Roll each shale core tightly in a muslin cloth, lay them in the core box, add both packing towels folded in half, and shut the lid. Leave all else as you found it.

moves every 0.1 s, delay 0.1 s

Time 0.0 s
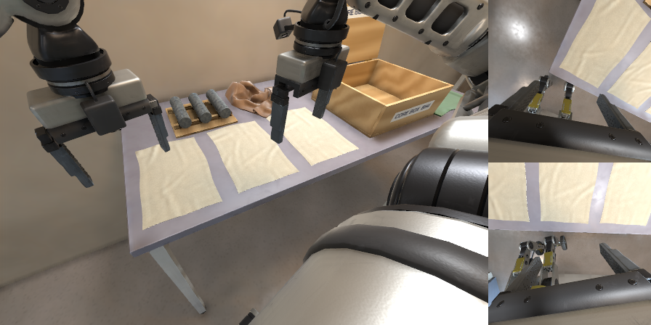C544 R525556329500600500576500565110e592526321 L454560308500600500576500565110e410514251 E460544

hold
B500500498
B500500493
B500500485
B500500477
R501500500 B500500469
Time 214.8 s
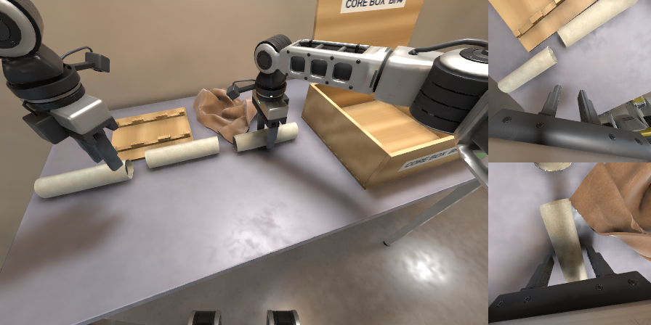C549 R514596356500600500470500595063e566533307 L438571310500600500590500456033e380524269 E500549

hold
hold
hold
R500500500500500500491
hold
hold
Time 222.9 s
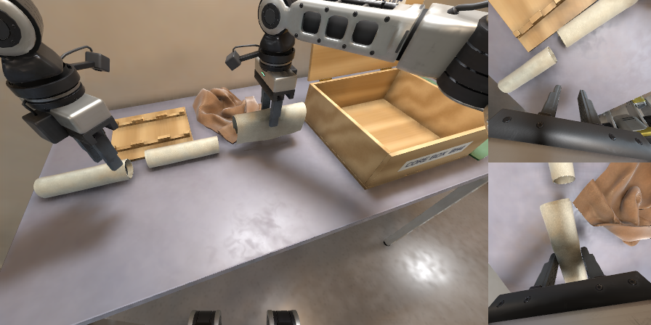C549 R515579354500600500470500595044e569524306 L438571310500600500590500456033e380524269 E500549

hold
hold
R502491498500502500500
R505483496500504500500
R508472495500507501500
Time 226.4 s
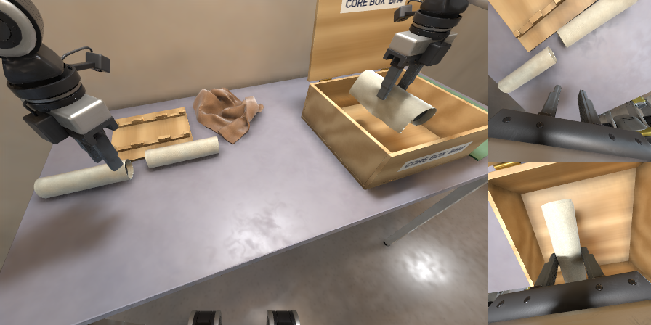C549 R587569360501600500594499535044e603521290 L438571310500600500590500456033e380524269 E500549

R504527501500502501500
R503527500500502500500
R502524500500502500500
R500518500
R500512500
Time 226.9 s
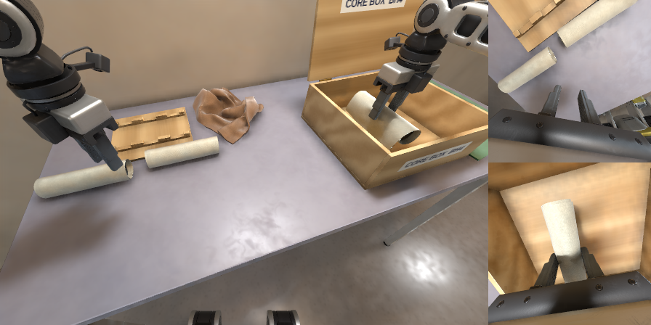C549 R589582360500600500595500533044e604526290 L438571310500600500590500456033e380524269 E500549

R500505500
hold
hold
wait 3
R499497499
hold
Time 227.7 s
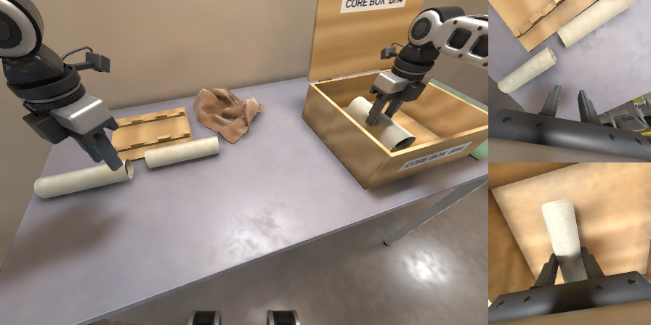C549 R589586360500600500595500532044e604528290 L438571310500600500590500456033e380524269 E500549

R500497500
hold
hold
hold
hold
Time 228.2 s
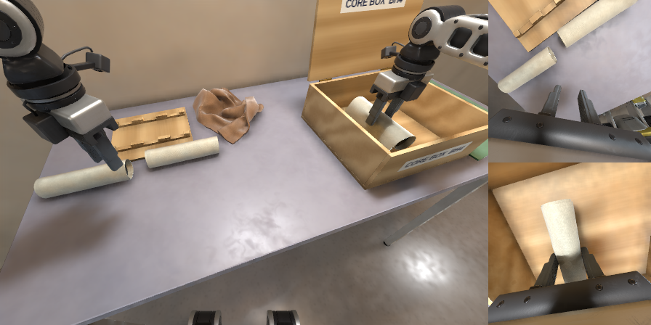C549 R589585360500600500595500532044e604528290 L438571310500600500590500456033e380524269 E500549

hold
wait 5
R499499499
R498501499
R497502499
R495503498
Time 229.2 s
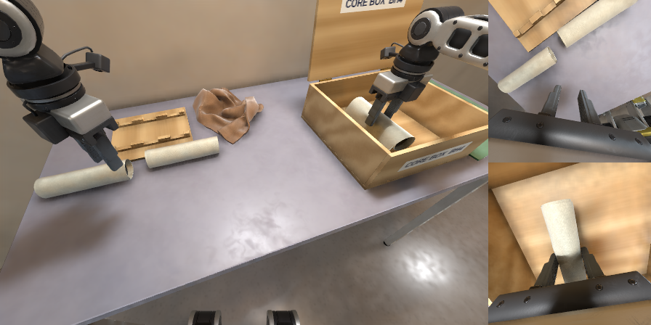C549 R589586360500600500595500532044e604528290 L438571310500600500590500456033e380524269 E500549

R494504498
R494505498
R493505498
R492504497
R492504497e500497499
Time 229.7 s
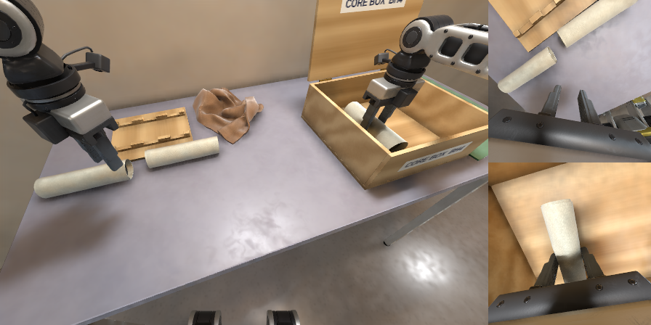C549 R586589359500600500595500532044e604529290 L438571310500600500590500456033e380524269 E500549

R493504497
R492503497
R492504497
R493503498
R494503498
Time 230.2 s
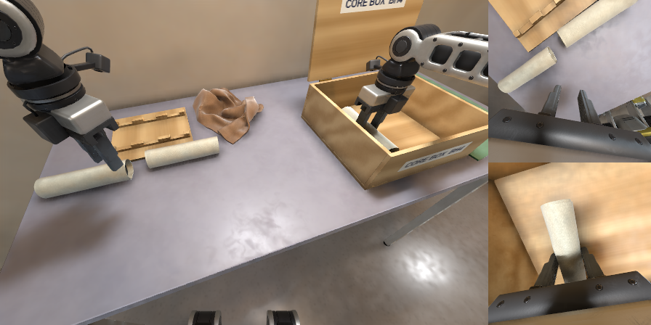C549 R582592358500600500595500532044e604529290 L438571310500600500590500456033e380524269 E500549

R496502498
R497501499
hold
hold
hold
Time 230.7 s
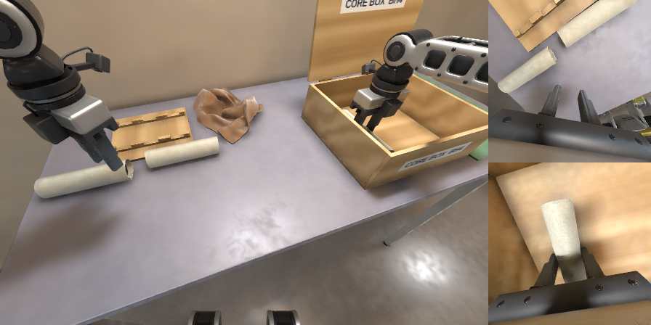C549 R580594357500600500595500532044e604530290 L438571310500600500590500456033e380524269 E500549

R500500499
R500501499500500500507
hold
R500502500500500500510
R500502500500500500504
R500501500
hold
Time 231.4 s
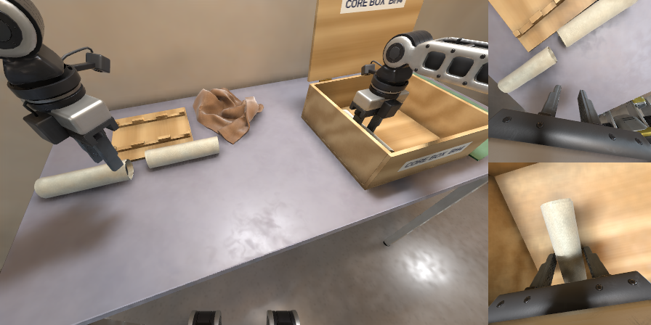C549 R580595357500600500595500532048e604530290 L438571310500600500590500456033e380524269 E500549

R500500500500500500506
hold
hold
hold
hold
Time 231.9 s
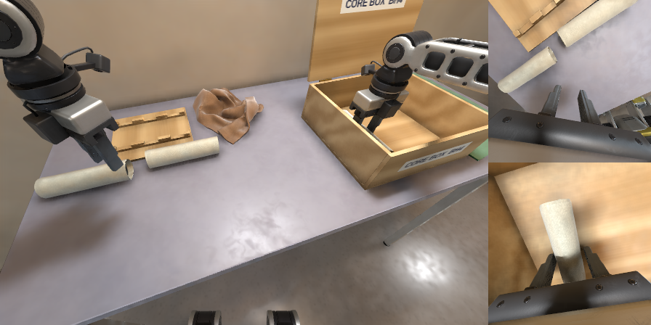C549 R580595357500600501595499532054e604530290 L438571310500600500590500456033e380524269 E500549

hold
hold
hold
R500501500
hold
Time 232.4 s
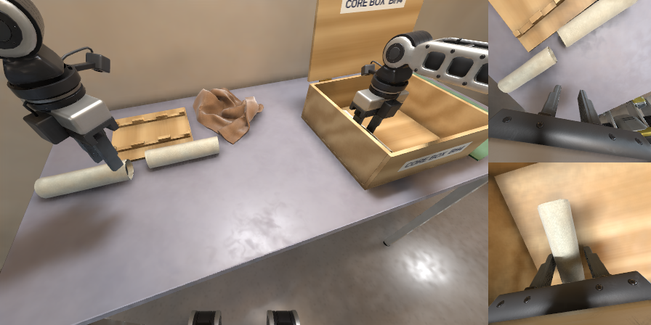C549 R580595357500600501595500532054e604530290 L438571310500600500590500456033e380524269 E500549

hold
hold
R500497500
R500494500
R500490500
R500486500
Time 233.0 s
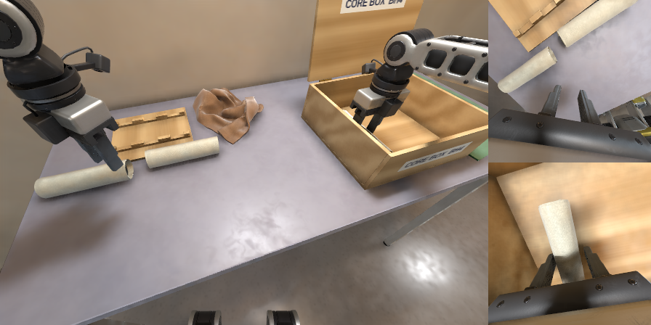C549 R580593357500600500595499532054e604530290 L438571310500600500590500456033e380524269 E500549

R500481500
R500476500500500500503
R499470500500500500503
R498465499499500500503
R497463499
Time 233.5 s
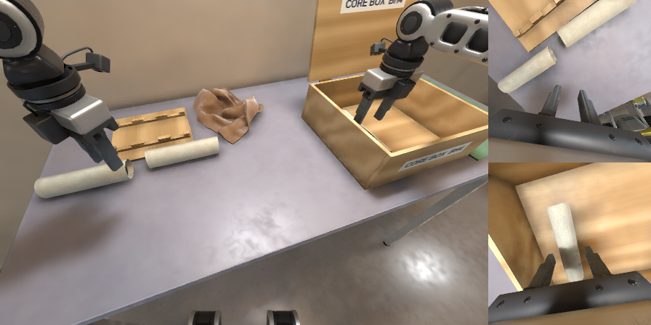C549 R579580357500600501595500532058e604526289 L438571310500600500590500456033e380524269 E500549

R495465499500499500500e497482499
R493475498500496500500e497486500
R491486496500491500500
R488494495500487500500
R485496494500485500503
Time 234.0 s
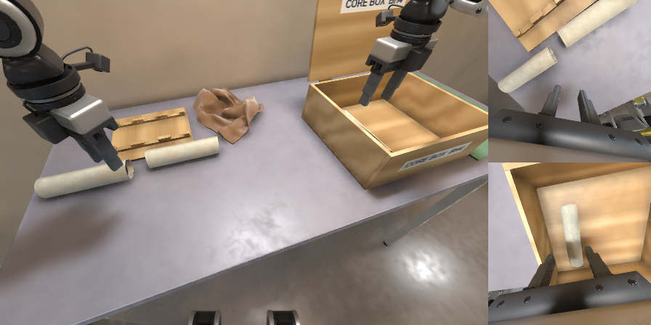C549 R575567355500600500590500543058e603519289 L438571310500600500590500456033e380524269 E500549

R481496492500485500500
R479496491500485500500
R478497491500485500500
R478499491500485500500
R478500490499485500500
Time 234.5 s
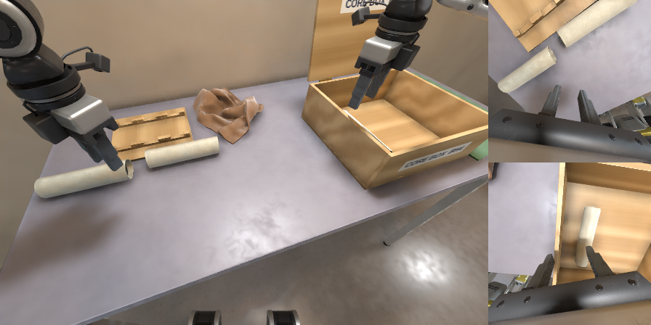C549 R564565351500600501574499567061e602519290 L438571310500600500590500456033e380524269 E500549

R478500490499485500503
R477501491500485500500
R477503491500485500500e495497503
R476504490500485500500
R476504490500485501500
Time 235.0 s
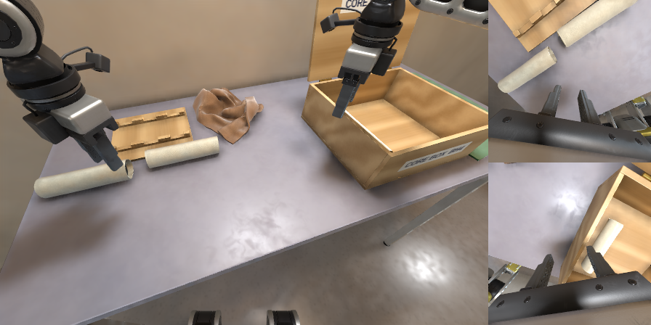C549 R553566346501600500555499584064e600518292 L438571310500600500590500456033e380524269 E500549

R477505490500486501500
R480505492500488500500
R484503494500491500500
R489502496500494500500
R494502498
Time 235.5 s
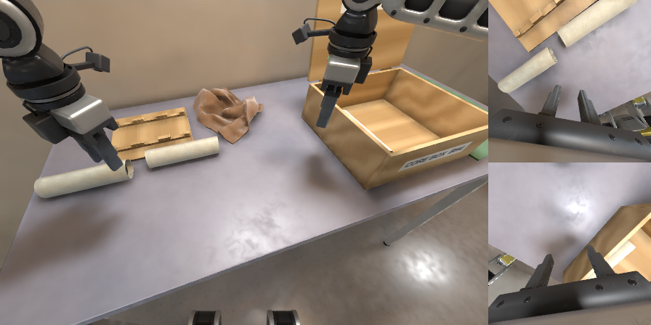C549 R542568342500600501535499594064e597519294 L438571310500600500590500456033e380524269 E500549

hold
hold
hold
B500500503
B500500512
B500500525
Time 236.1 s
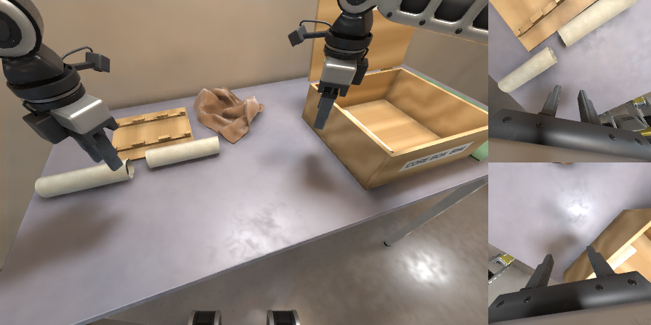C549 R541568342500600501534499594064e596519294 L438571310500600500590500456033e380524270 E500549

L499500499 B500500538
R499500500500499500500 B500500549
B500500559
R499500500 B500500566
L499500500 B500500572
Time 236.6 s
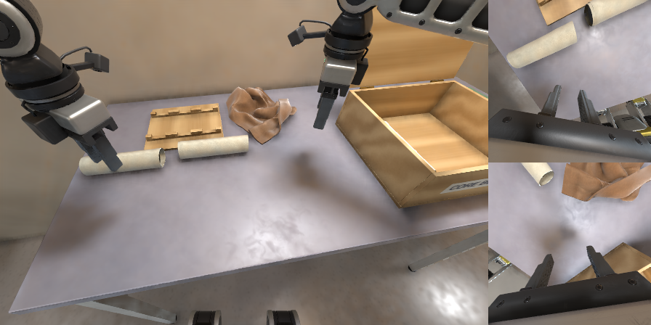C549 R541568342500600501533500594064e596519295 L438571310500600500590500456033e379524269 E500549

B500500575
B500500576
B500500575
B500500571
B500500564
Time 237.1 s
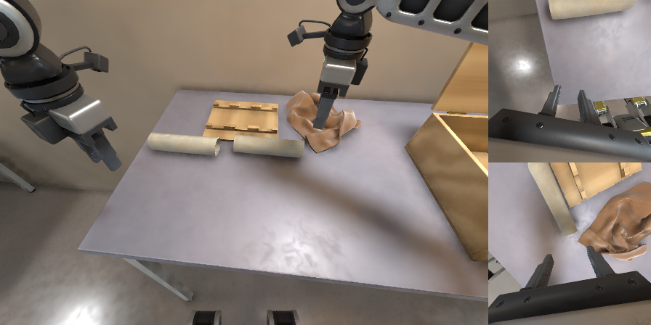C549 R541568342500600500533500594064e598519292 L438571310500600500590500456033e381524272 E500549

B500500556
B500500546
L501500500 B500500534
B500500521
R501500500 B500500509
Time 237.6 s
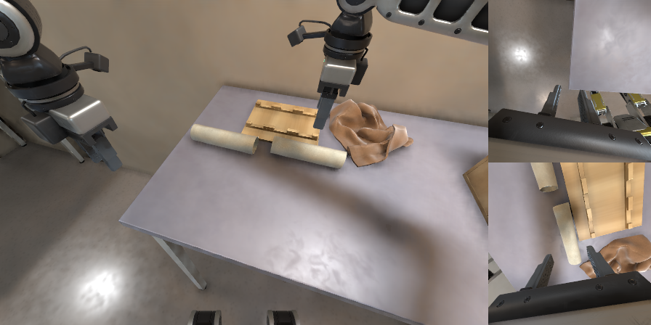C549 R541568342500600501533499594064e596519295 L438571310500600500590500456033e380524269 E500549

R502500500 L501500501
hold
hold
hold
R500506500
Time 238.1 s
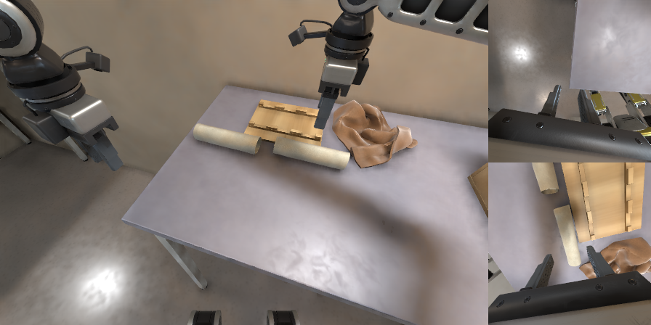C549 R542568342500600501533499594064e596519294 L438571310500600500590500456033e380524269 E500549

R500514500
R500523499
R499528499
R499531500
R499531500
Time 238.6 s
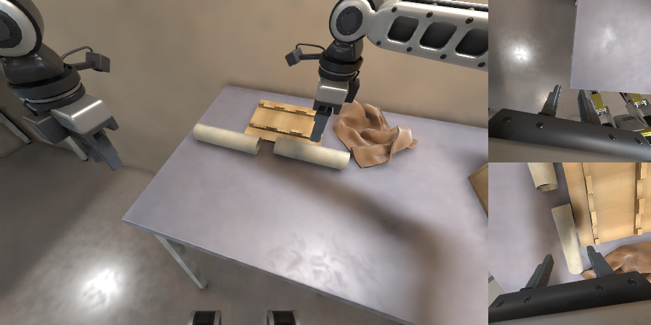C549 R541579341500600501533499594064e597523295 L438571310500600500590500456033e380524269 E500549

R499528499
R499524499
R500520500e500506500
R500518500e499505501
R500514500e499505501
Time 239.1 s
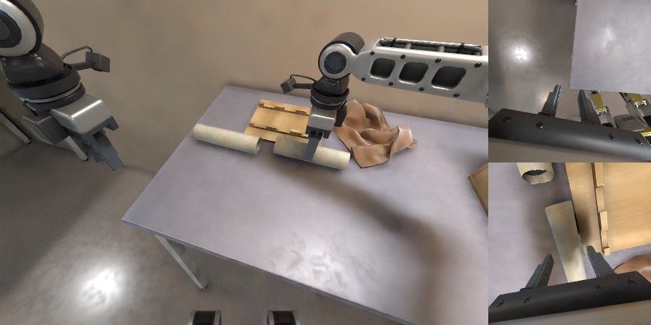C549 R541593341500600501533499594064e596530295 L438570310500600500590500456033e380524269 E500549

R500510500
R500506500
R500504500
hold
hold
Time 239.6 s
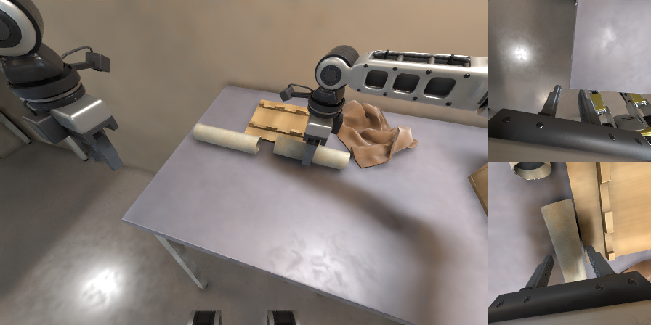C549 R541596341500600501533499594064e596531295 L438571310500600500590500456033e380524269 E500549

hold
R500499500499500500490
hold
hold
hold
R501500500500500500491
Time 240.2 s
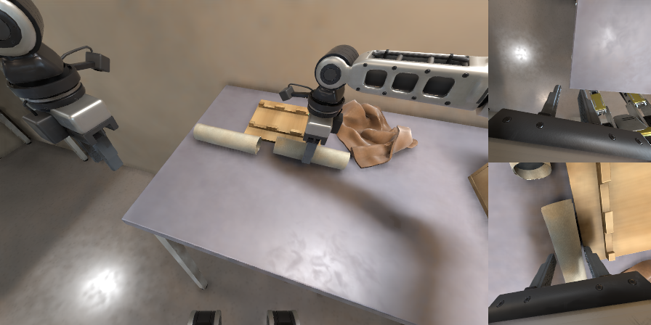C549 R541596341500600500533500594054e596531296 L438571310500600500590500456033e380524269 E500549

hold
hold
hold
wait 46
R500500500500500500490
hold
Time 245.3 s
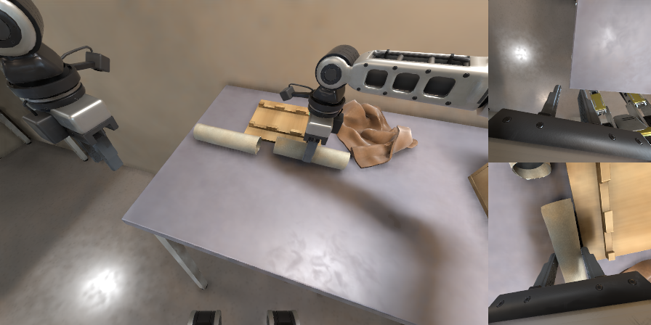C549 R541596341500600500533500594044e596531296 L438571310500600500590500456033e380524269 E500549

hold
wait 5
R500496500
R500492500
R499485500
R499479499
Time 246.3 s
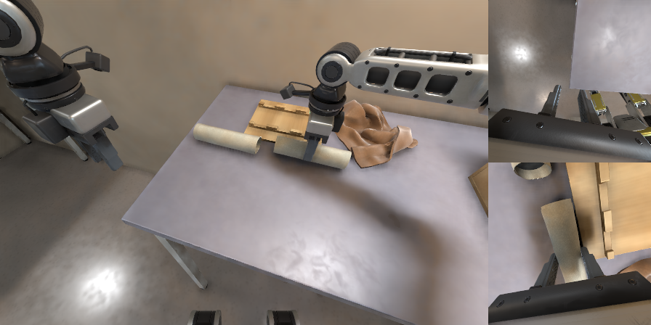C549 R541595341500600499533501594043e596531295 L438571310500600500590500456033e380524269 E500549

R499473498
R499471496501501500500
R501471494500503500500
R506472493500506500500
R516472488500509500500e515485487
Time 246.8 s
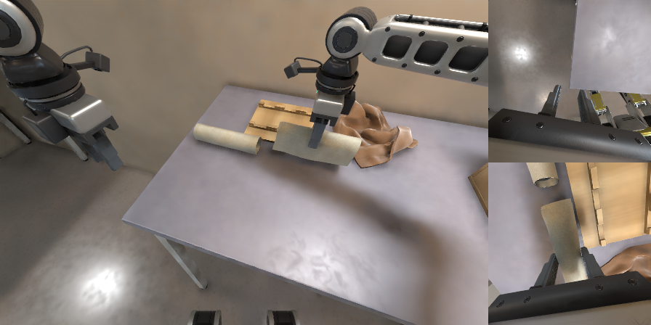C549 R541581339500600500536500593043e598526294 L438571310500600500590500456033e380524269 E500549

R526471482500511500500
R535471477500511500500
R541474474500511500500
R543477474500511500500
R543481474500511500500
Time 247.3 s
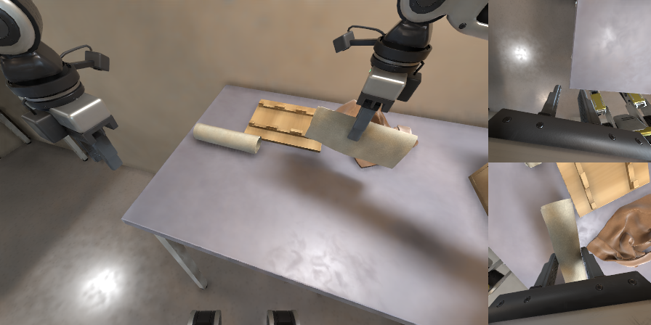C549 R561566327499600501556500583043e614520278 L438570310500600500590500456033e380524269 E500549

R541486476500511499500
R539489478499513499500
R538492478499514500500e518502464
R538492478500514500500
R538493477500514500500
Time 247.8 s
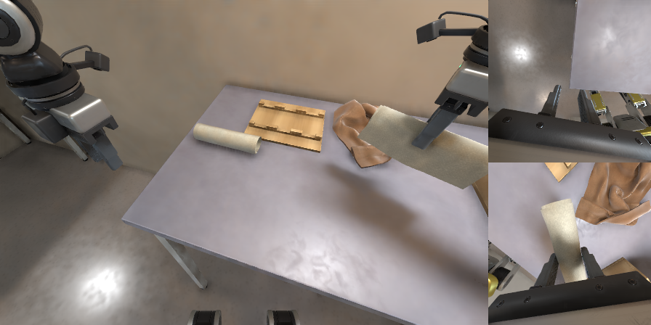C549 R582561314499600501574500567044e625522258 L438570310500600500590500456033e380524269 E500549

R539493477499514499500
R540493477499514499500
R540493477500514500500
R541494477500514500500
R541495477500514500500
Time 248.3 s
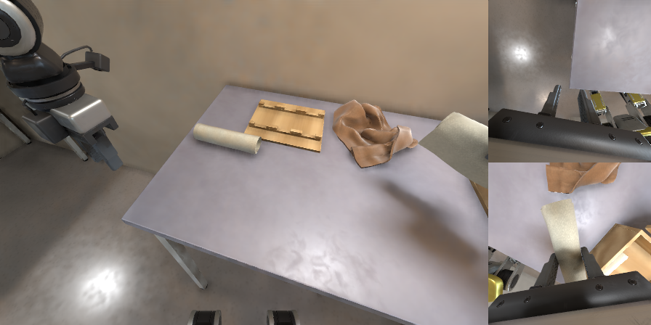C549 R604558302500600501589500546043e630528239 L438570310500600500590500456033e380524269 E500549

R541496478500514500500
R541496479500514500500
R541496479499514499500
R542496479499514499500
R542497481500514500500e499500481
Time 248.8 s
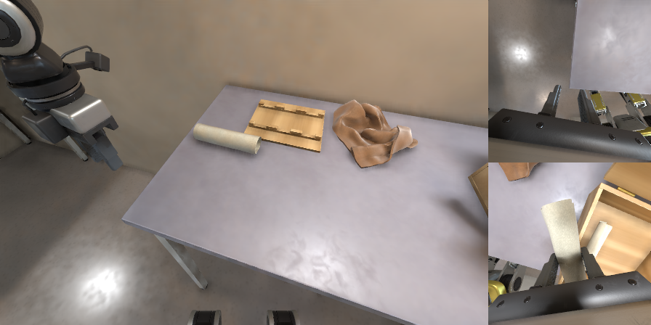C549 R624557291500600500597500523043e630532227 L438570310500600500590500456033e380524269 E500549

R542498482500514500500e498497483
R543499482500514500500e498494485
R546500482500515500500e498491487 Le501498500
R548504482500515499500e497488490
R547506482500515499500e498486494
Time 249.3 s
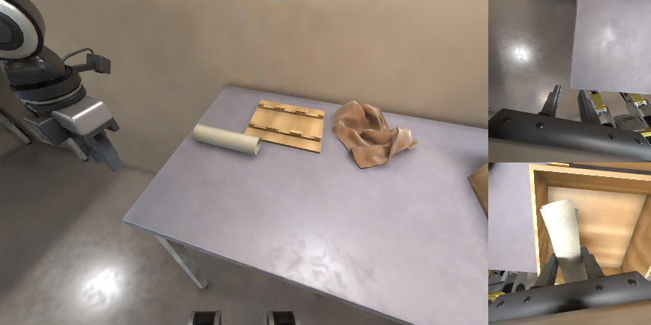C549 R649558282499600500600501496043e628530218 L438571310500600500590500456033e380524269 E500549

R542507485500515499500
R534509487500514500500
R523512492500510500500
R514514495500505499500
R509518496500503499500
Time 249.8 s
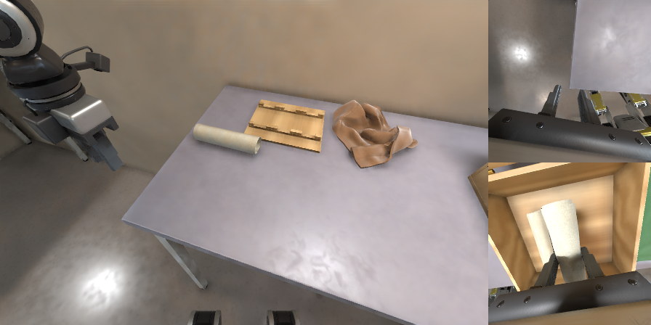C549 R668565275500600500596500473043e628527217 L438571310500600500590500456033e379524269 E500549

R508521496
R507525497500502500500
R506527498
R504527498500501500500
R502524499501501500500
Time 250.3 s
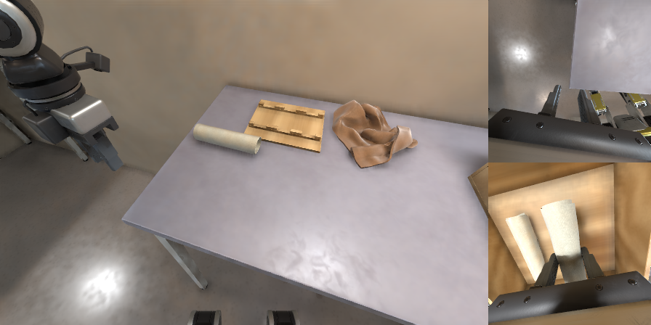C549 R671578273500600500595500470043e628527216 L438571310500600500590500456033e380524269 E500549

R500519499501501500500
R500513500500501500500
R500506500
hold
hold
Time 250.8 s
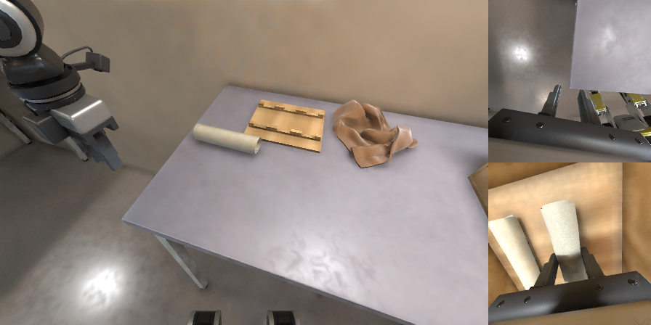C549 R672586273500600500595500469043e628527216 L438571310500600500590500456033e379524269 E500549

hold
hold
hold
R499497500
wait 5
R499499500
R498500501
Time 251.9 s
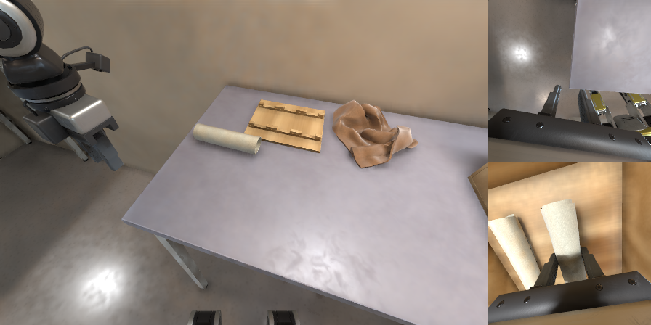C549 R671586273500600500595500469043e628527216 L438571310500600500590500456033e380524269 E500549

R496502501
R495503502
R494504502
R493505502
R493505502
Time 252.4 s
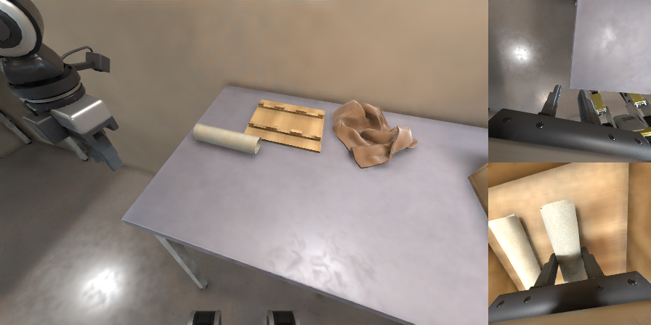C549 R669588274500600500595500469043e628527215 L438571310500600500590500456033e380524269 E500549

R493504502
R492504502
R492504502
R492504502
R492503502
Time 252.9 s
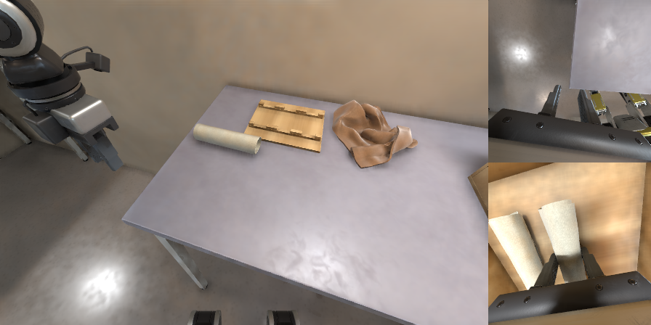C549 R665592275500600500595500469043e627527214 L438571310500600500590500456033e380524269 E500549

R493503502
R494503502
R496502501
R497501501
hold
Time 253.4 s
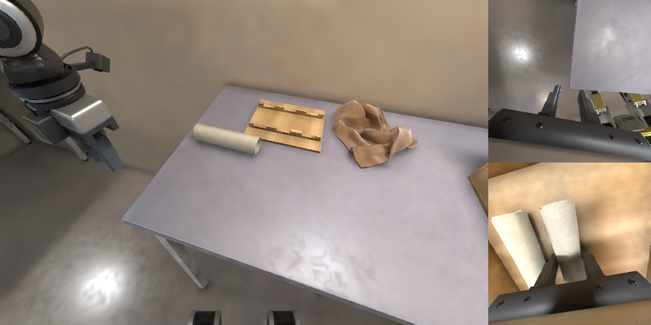C549 R662594276500600500595500469043e627527214 L438571310500600500590500456033e380524269 E500549

hold
hold
R500499500500500500500
hold
hold
hold
R500498500
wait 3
R500499500500500500507
hold
